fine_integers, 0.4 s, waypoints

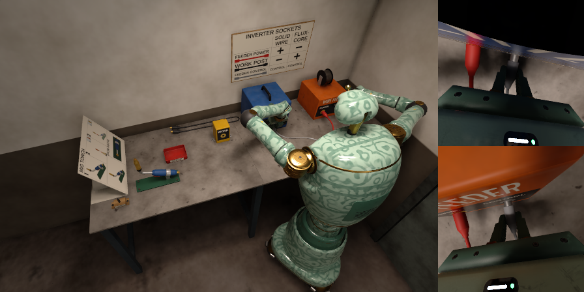R 545 -392 890, 37 0 -93, -1 -100 -1, 21. L 550 92 884, 29 1 -96, -1 -100 -1, 21. Base. Camera -475 745 2020, 65 -18 -74, -30 -95 -3
54538,-39190,88992,-30803,212,-5942,2064,55037,9213,88427,-30998,166,-4552,2066,0,0,0

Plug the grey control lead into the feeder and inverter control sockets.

56322,-39111,88970,-30775,145,-5998,0,57104,9190,88331,-30995,192,-4766,0,-22,4,-8
